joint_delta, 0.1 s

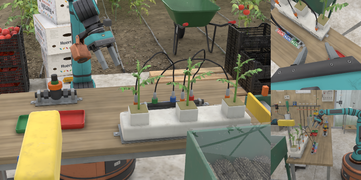R joints -17 1 91 22 59 128, 727 278 211, 37 44 -82, 86 -49 12, 60. Camera 1975 479 705, -90 -8 -43, -9 100 -1

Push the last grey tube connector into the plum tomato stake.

done
